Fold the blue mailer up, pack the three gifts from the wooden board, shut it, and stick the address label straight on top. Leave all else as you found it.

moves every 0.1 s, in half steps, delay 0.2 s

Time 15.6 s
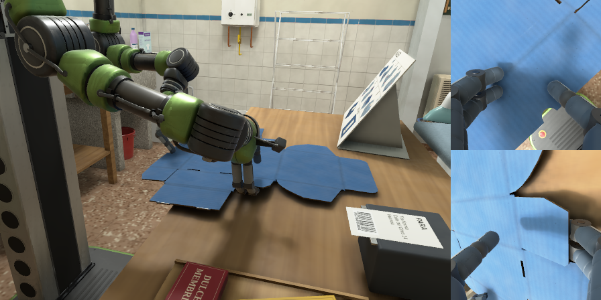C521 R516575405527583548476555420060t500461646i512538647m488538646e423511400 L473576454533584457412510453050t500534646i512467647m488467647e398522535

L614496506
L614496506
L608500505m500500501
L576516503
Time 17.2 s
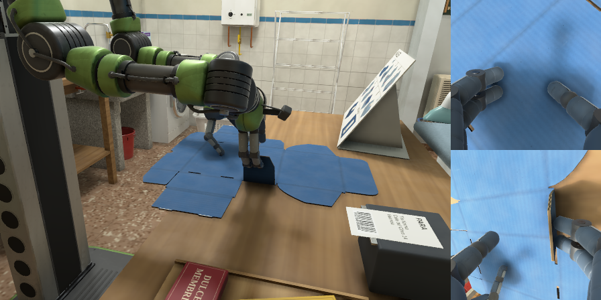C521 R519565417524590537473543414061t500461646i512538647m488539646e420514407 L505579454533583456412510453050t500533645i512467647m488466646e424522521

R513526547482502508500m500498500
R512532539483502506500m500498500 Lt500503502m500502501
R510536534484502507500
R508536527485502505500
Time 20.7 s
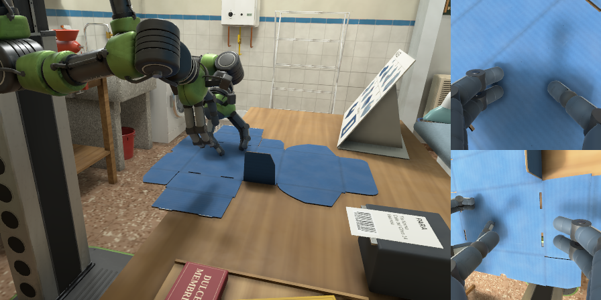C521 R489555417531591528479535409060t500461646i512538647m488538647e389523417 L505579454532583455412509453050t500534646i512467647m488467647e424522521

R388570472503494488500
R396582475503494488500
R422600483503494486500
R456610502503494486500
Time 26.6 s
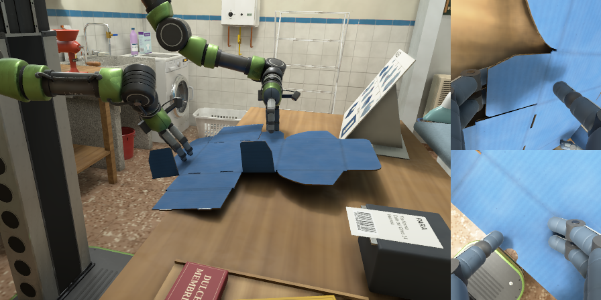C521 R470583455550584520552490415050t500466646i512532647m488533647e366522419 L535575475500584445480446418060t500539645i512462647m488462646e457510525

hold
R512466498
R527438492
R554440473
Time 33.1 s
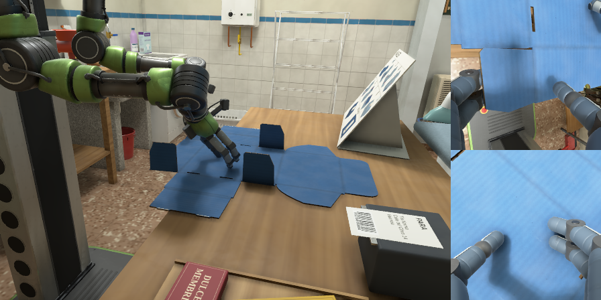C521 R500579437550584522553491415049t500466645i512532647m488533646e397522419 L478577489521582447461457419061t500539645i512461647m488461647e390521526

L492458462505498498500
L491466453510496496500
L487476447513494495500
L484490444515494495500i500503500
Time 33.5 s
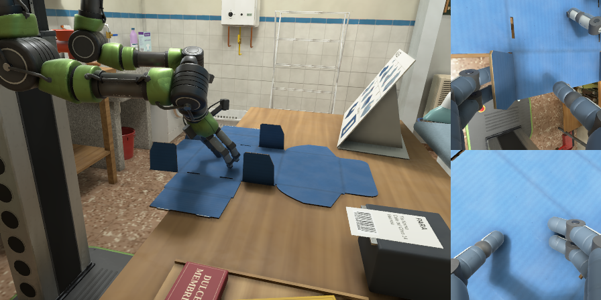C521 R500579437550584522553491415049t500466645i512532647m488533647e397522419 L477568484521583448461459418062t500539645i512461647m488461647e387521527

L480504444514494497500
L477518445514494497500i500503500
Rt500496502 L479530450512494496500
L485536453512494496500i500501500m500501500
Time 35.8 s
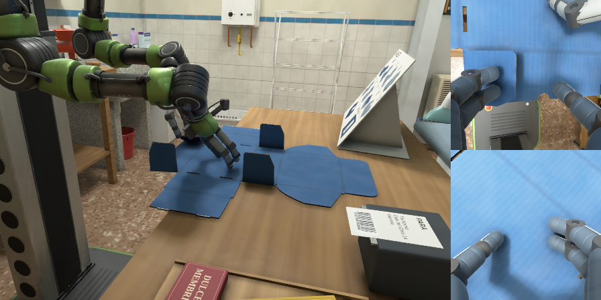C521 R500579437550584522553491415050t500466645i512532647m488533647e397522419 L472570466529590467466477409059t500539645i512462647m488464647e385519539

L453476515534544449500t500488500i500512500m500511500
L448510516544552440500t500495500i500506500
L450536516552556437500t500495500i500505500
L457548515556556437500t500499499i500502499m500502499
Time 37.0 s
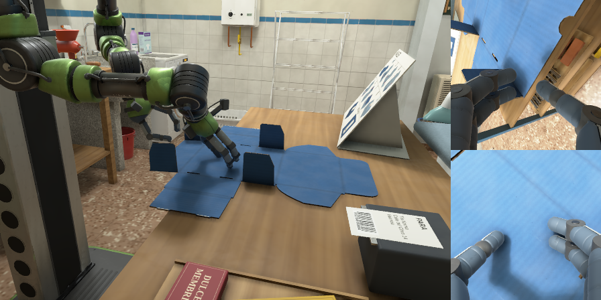C521 R500579437550584522553491415049t500466646i512532647m488533647e397522419 L461578475581558488441580486023t500521645i512481646m488481646e395515562

Rt500495501 L550484488
L529456492
L515438495
L512432496t500499500
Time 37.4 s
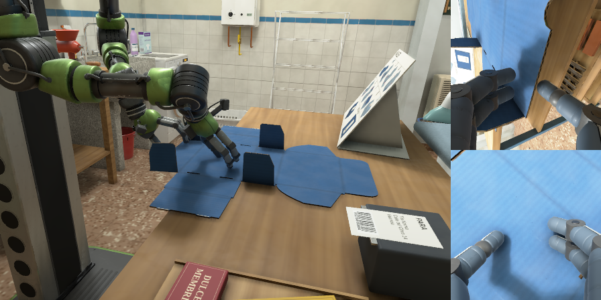C521 R500579437550584523553492415050t500466646i512532647m488533646e397522419 L469584473586550491450587505024t500521645i512480647m488480647e398519554

L520432493
L530436491t500495499
L541444489t500493499
L548452487t500492499
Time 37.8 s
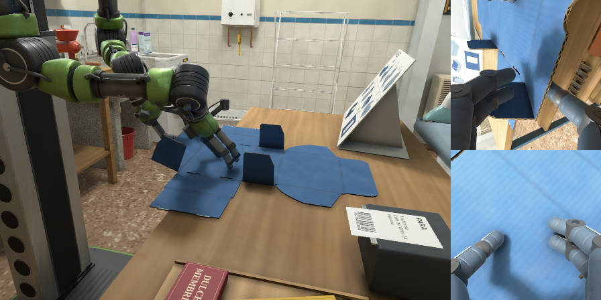C521 R500579437550584522553492415050t500466646i512532647m488533646e397522419 L472573473586550491450586505029t500526646i512480647m488480647e396518554

L549466485t500491498
Rm500501501 L545476486t500490498
L537486489t500490497
Rt500495501 L532492491
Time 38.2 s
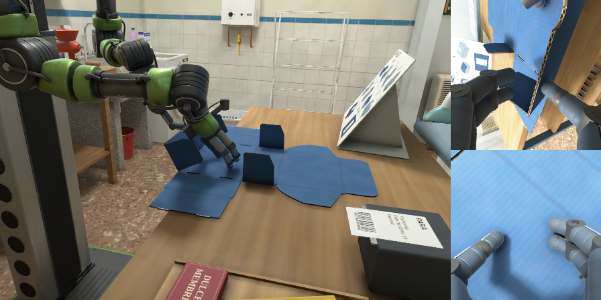C521 R500579437550584522553492415050t500466646i512532647m488533646e397522419 L479564470586550491450586505028t500525647i512480647m488480647e396520549

Lt500493498
hold
hold
L500504500
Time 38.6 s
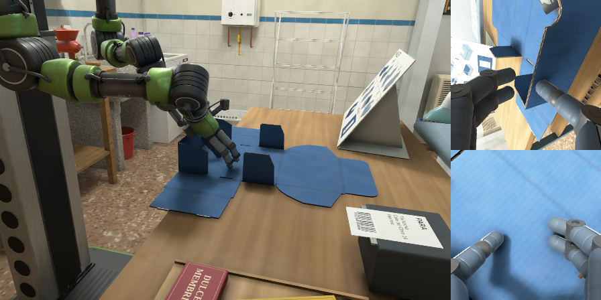C521 R500579437550584522552491415050t500466645i512532647m488533647e397522419 L484562469586550491450586505022t500519645i512480647m488480647e397521544

Rm500502501 L479510504t500496499
L454520512t500497499
Rt500496501 L434528518t500499500
L426528524i500501500m500501500
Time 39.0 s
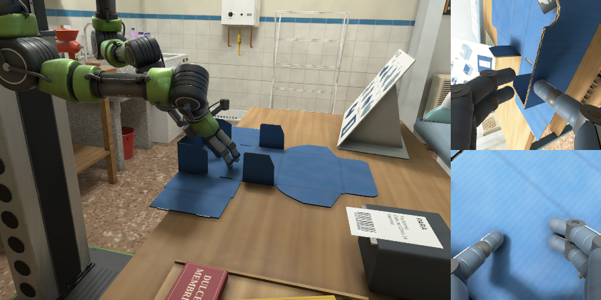C521 R500579437550584522552491415050t500465645i512532647m488533647e397522419 L482563469586550492450586505020t500517644i512480647m488480647e397521545

L433492542t500501501
L451450558497498503500
L496422557486490518500t500502501
Rm500503500 L542418545471478534500t500503501
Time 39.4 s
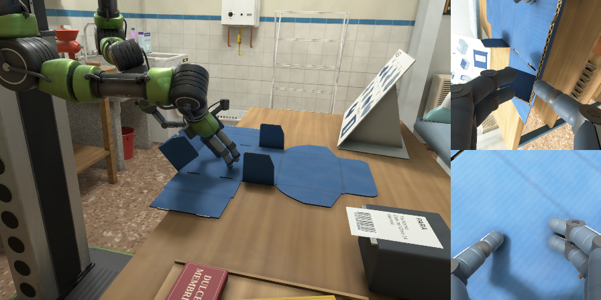C521 R500579437550584522552491415050t500466645i512532647m488533647e397522419 L470564475586550491450587504019t500517645i512481647m488481647e396518555

L582434522458466550500
L604454504452456560500
L622474487449446566500
L631490480449438566500
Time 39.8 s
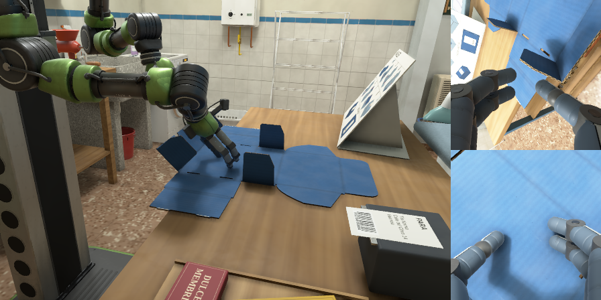C521 R500579437550584522552491415049t500466645i512532647m488534646e397522419 L477552482574567492433572481022t500520646i512481647m488481647e387517552

R496522498496500500500m500502501 L633502476455430568500
Rt500496502m500502501 L632508474463426569500
R496522500 L631514471472426573500
L629520469482426575500
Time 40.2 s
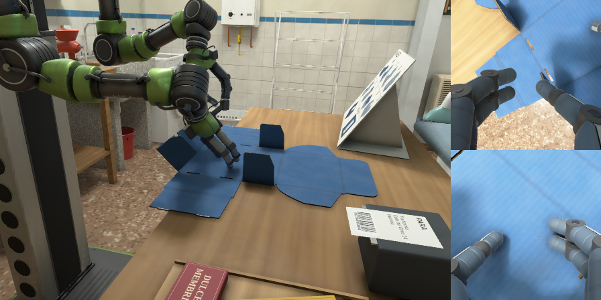C521 R500579437550584522552491415050t500465645i512532647m488533646e397522419 L498551479544589492428530437022t500520646i512481647m488481647e408523528

L628526468490430572500
L628528466498436562500
L599524474502454544500
L556514484502474522500
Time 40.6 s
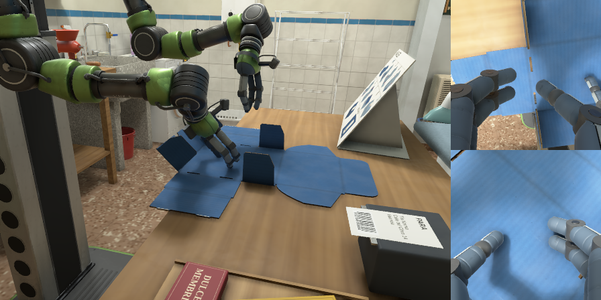C521 R500579437550584522553491415050t500466646i512532647m488533647e397522419 L521555473503600494458496409022t500520646i512481647m488481647e441517517

hold
L501502498
hold
hold
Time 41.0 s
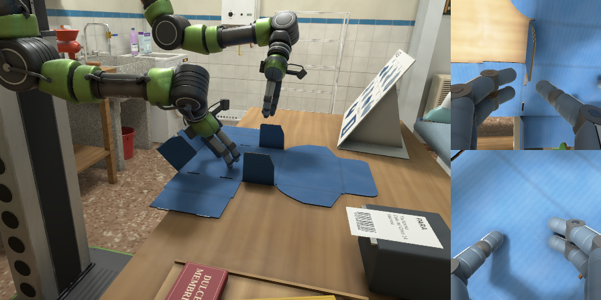C521 R500579437550584523553492415050t500466646i512532647m488533646e397522419 L530557470489599494474491404022t500520646i512481647m488481647e458508514

Rt500496501
hold
L501502498
L501502498
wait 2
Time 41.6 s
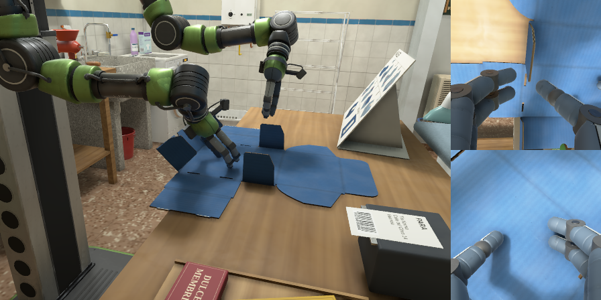C521 R500579437550584522553491415050t500466646i512532647m488533646e397522419 L530557470490599494474492404022t500520646i512481647m488481647e458508514

Rm500503501 L500504500
L500516500
Rt500497501 L501530498499502502500
L501538498
L500542496
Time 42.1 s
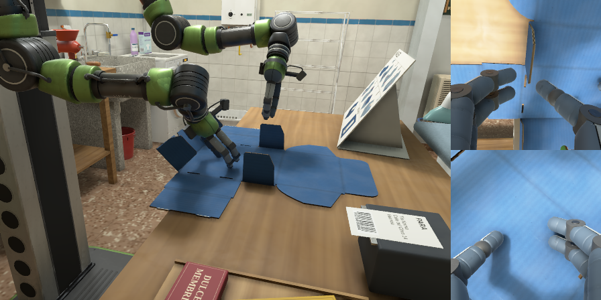C521 R500579437550584522553491415050t500466646i512532647m488533647e397522419 L530559470490599494474492404022t500520646i512481647m488481647e458508513

L499542497
L499538497
L499526497
hold
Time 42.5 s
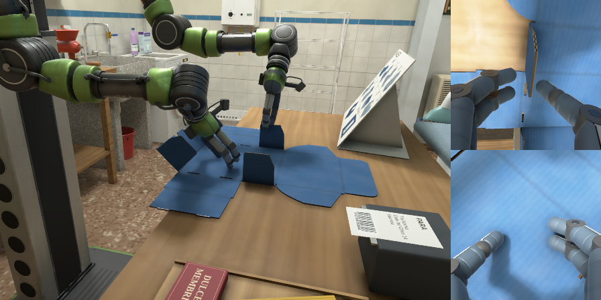C521 R500579437550584522552491415050t500466645i512532647m488533647e397522419 L530566469489599494473491404022t500520646i512481647m488481647e458508513

hold
Lt500495500i500504500m500504500
Lt500494500i500505500m500505500
Lt500494500i500505500m500505500
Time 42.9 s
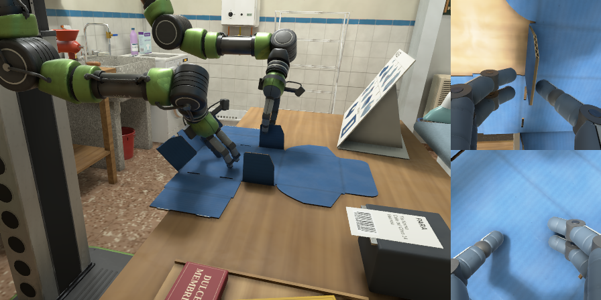C521 R500579437550584522552491415050t500466645i512532647m488533647e397522419 L530568469489599494473491404022t500520646i512481647m488481647e459508513

Lt500494500i500505500m500505500
Lt500494500i500505500m500505500
Lt500494500i500505500m500505500
Lt500494500i500505500m500506500
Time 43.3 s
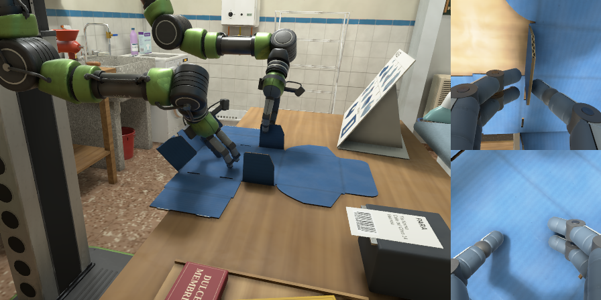C521 R500579437550584522552491415050t500466645i512532647m488533647e397522419 L530568469489599494473491404008t500512646i512487647m488487647e458508513

Li500505500m500506500
Lt500498499i500501499m500501499
Lt500489494i500507496m500508496
Lt500480489i500514493m500514493
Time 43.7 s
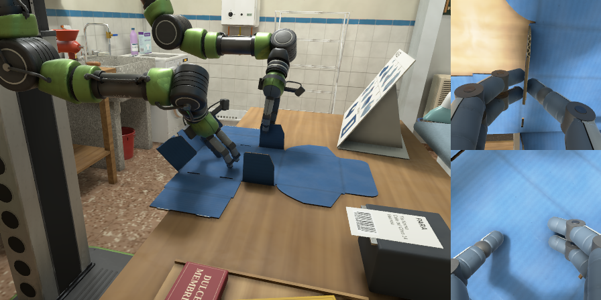C521 R500579437550584522552491415050t500466645i512532647m488533647e397522419 L530568469489599494473491404000t500508647i512491647m488491648e458508513

Lt500475485i500519491m500520490
Li500519491
Lt500477486
Rt500498501
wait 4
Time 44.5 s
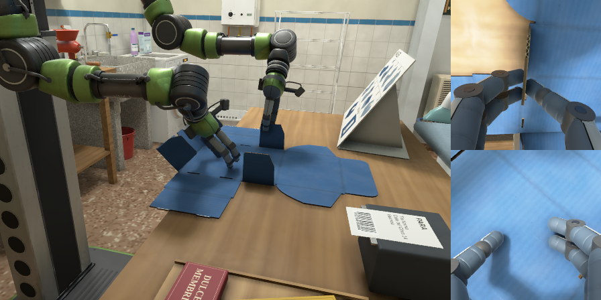C521 R500579437550584522552491415050t500466645i512532647m488533647e397522419 L530569469489599494473491404000t500506645i512491646m488492647e458508513

Rm500503501 L500496500
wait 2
L495494502501502503500
L488492504502502505500
L479490504502504505500
Rm500504501 L472490506
Rm500504501 L467494508501506498500
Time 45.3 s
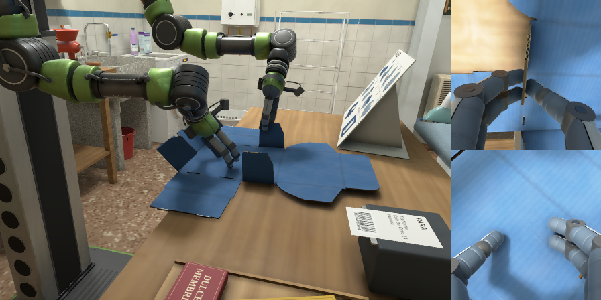C521 R500579437550584522553491415050t500466645i512532647m488533647e396522419 L529568470488599495472491404000t500506645i512492646m488492647e458508513

L464498509499506491500
L458506509496504477500
L452512506496498462500
Rt500501502m500505501 L446520500500488446500
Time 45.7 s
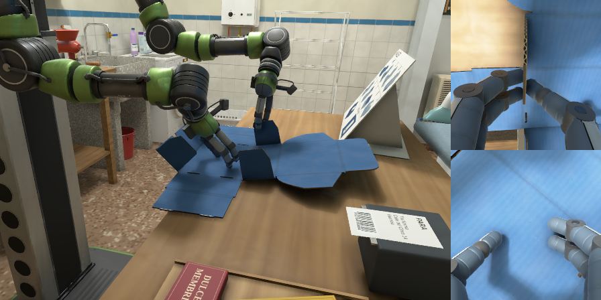C521 R500579437549584523553491416051t500464645i512532647m488532646e396522419 L525568471491599495469492405000t500506645i512491646m488492647e453511514

L444526494506478438500
L453530489509472445500
Rt500501501 L464532487509470456500
L474532485508470464500
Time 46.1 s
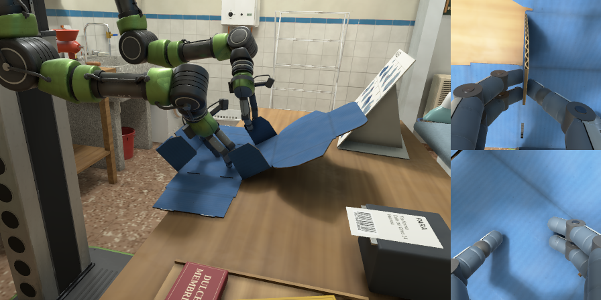C521 R500579438549584523553492416051t500465646i512532647m488534647e397522419 L518569471526597496477502403000t500505645i512491646m488492647e431520519

L477534486509468467500
Rm500502500 L479540483510460465500
Rt500501500 L482544480510452459500
Rt500502500 L486544477505450457500
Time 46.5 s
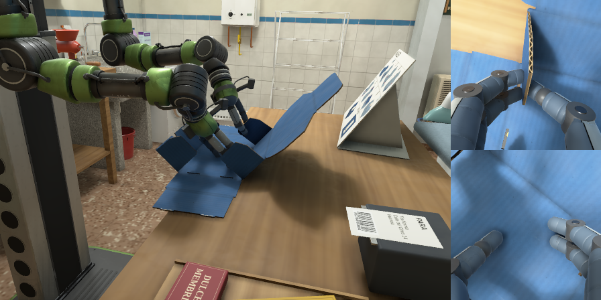C521 R500579438550584523553492416051t500465646i512532647m488535647e397522419 L514571468548587508498511401000t500505645i512492645m488492647e415523524

Rm500501500 L489542478500456459500
L495538487495470465500
Rm500500501 L495534496493486474500
L497536501496496483500
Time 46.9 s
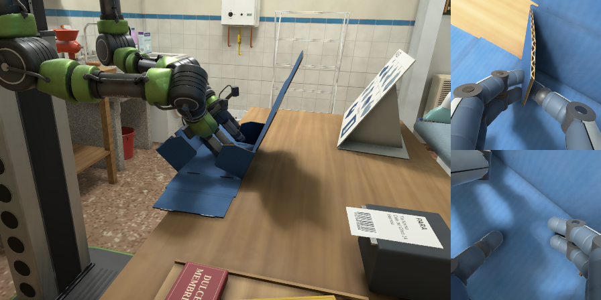C521 R500579438550584523553492415052t500465646i512532647m488535647e397522419 L511575464564572527529510405000t500505645i512492645m488491647e410523526

Rt500503501m500499501 L498542504
Rm500499500 L500540504
L505532504498502504500
Rt500503500m500498500
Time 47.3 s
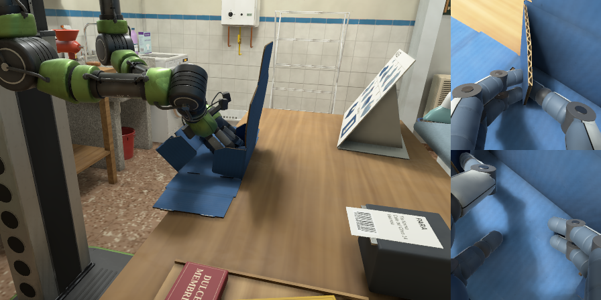C521 R500579438550584522553491415051t500465646i512532647m488535647e397522419 L510578464571564528534504406000t500505644i512491645m488492647e409523527

hold
Rm500497500
R503522497
R502500484496484500500m500496499
R503470467496466500500 L505534504
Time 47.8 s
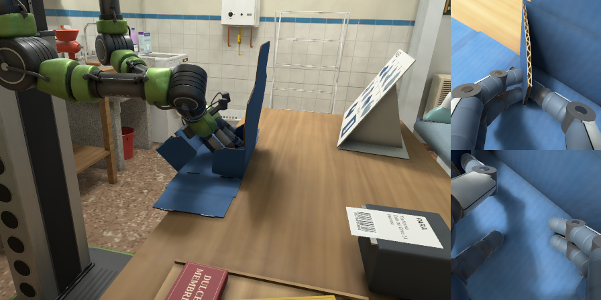C521 R500579438550584522552491415051t500466645i512532647m488535647e397522419 L510578464572564527533503406000t500505644i512491645m488492647e409523527

R503426460496468500500
R503388467496484500500t500499500m500501500 L504534506
R495378465490510498500
R486384455484530496500t500497500i500502500m500502501
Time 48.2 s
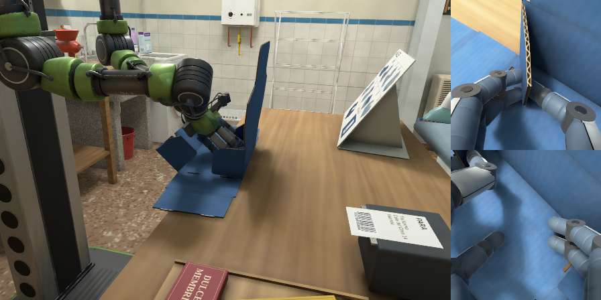C521 R499574434547584528563490423047t500468646i512532647m488532646e400521417 L510578463572564528533504406000t500505644i512490646m488491646e409523527

R470416431480540496500t500495500i500505500m500505500 L504534506
R457454405480542496500i500504500m500504500
R447484386481542494500
R443498382480542492500
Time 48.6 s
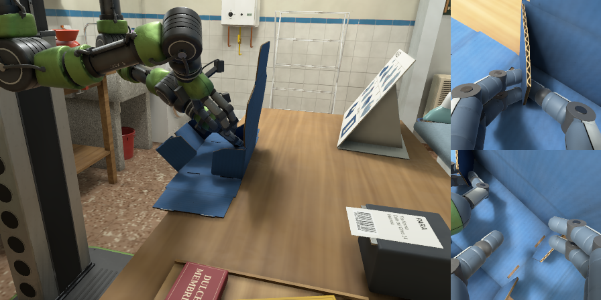C521 R497554425551585515554482417052t500465646i512534647m488534647e396522418 L510578463572564527533504406000t500505644i512490646m488491646e409523527

R435514394479542487500
R425532413480542485500
R417562449482540482500
R412584482480540479500
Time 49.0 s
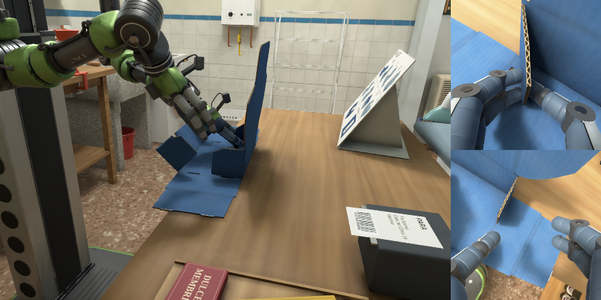C521 R486552405556582491530470409057t500462646i512536647m488537646e382523420 L510578463572564528533504406000t500505644i512490646m488491646e409523527

R409600506481540477500
R410604515482538475500
R429600516487528469500
R455592514490516461500
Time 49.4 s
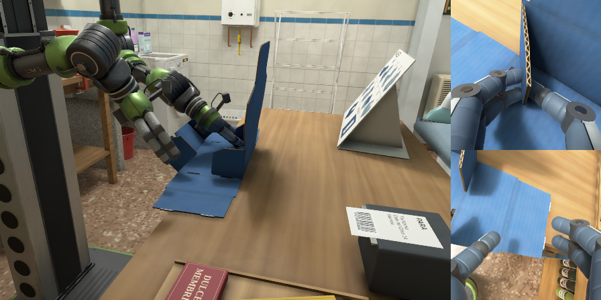C521 R470564399560573468503458409057t500462646i512536647m488537646e357520429 L510578463572564528533504406000t500505644i512490646m488491646e409523527

R476588512494506457500
R484584513495502455500
R490574509494500457500
R496560505492500462500
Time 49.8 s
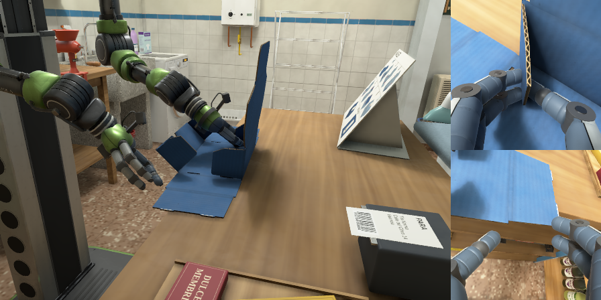C521 R461580401570557456482454413057t500462646i512536647m488537646e340513431 L510578463572564527533504406000t500505644i512490646m488491646e409523527

R504550502490498466500
R507546503491496468500
R510544502491496470500
R509538499492498473500
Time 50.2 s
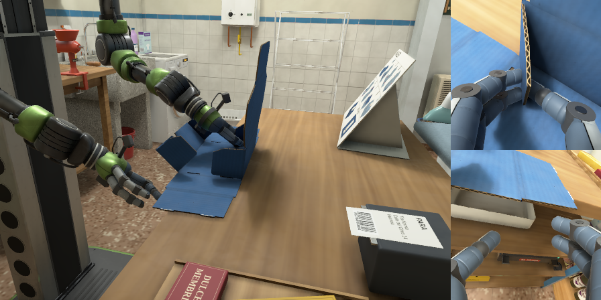C521 R459590403581536455472456415057t500462646i512536647m488537646e341514431 L510578463572564527533504406000t500505644i512490646m488491646e409523527

R507522499494500483500
hold
hold
R504502500
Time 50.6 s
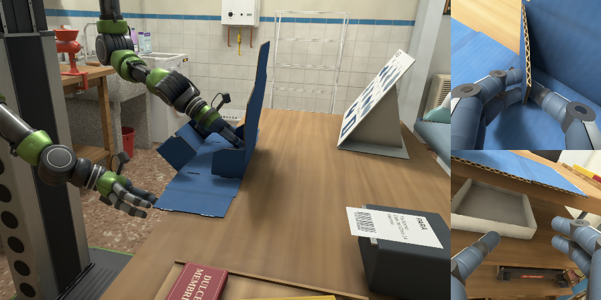C521 R460597403587520454466457416057t500462646i512536647m488537646e348517429 L510578463572564528533504406000t500505644i512490646m488491646e409523527

hold
R512502496500500500500
R533504492499500497500
R555504488497500497500
R569506485497500497500
